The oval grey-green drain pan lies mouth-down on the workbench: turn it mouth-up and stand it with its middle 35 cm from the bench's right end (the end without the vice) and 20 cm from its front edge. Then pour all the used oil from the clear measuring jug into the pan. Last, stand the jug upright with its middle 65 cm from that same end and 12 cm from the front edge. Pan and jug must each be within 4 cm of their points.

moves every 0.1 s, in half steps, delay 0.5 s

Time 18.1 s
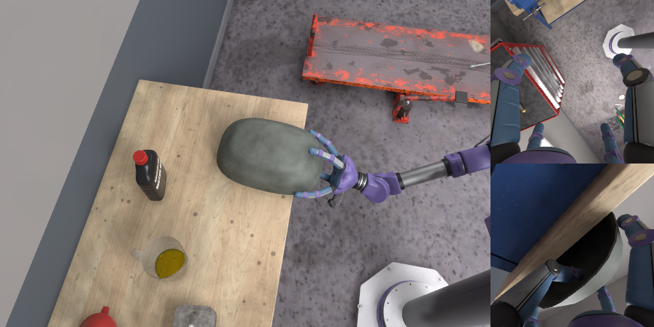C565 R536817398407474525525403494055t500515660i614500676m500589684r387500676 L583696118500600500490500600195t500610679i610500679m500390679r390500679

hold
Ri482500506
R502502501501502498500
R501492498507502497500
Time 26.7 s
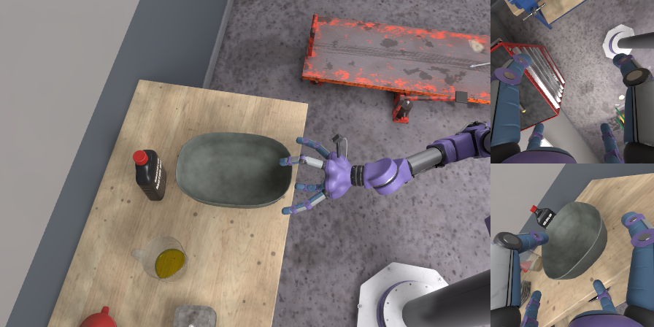C565 R525790376408535519533593485134t500427680i622501673m501581679r381501674 L584696118500600500490500600195t500610679i610500679m500390679r390500679

R466480452437518491500
R460478448435516490500
R451478447435516490500
R440478450437514488500
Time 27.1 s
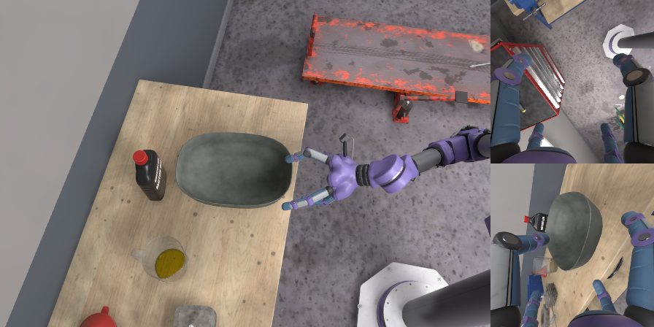C565 R527786370413547515532576444132t500428679i622500673m501580679r381500674 L584696118500600500490500600195t500610679i610500679m500390679r390500679

R428480449438514486500
R418480455438514482500
R408482458440516478500
R398484466441516477500
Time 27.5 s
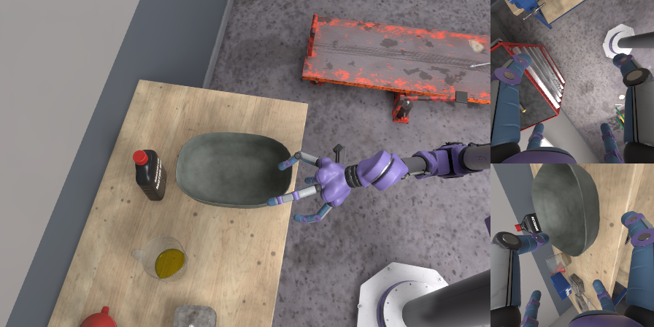C565 R520782359418557501527540413133t500428679i622500673m501580679r381500674 L583696118500600500490500600195t500610679i610500679m500390679r390500679

R391486471441514474500
R388486478442514472500
R390488482444516472500
R394490484446516473500
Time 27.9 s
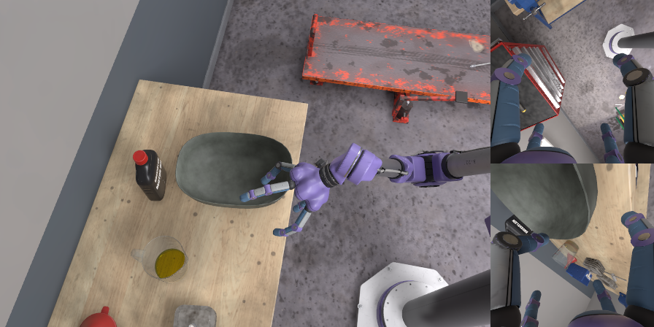C565 R505778348425563482519495402133t500428679i622500673m501580679r381500674 L583696118500600500490500600195t500610679i610500679m500390679r390500679

R399492488445516475500
R405494489447516476500
R415496491452516479500
R429496493459516483500
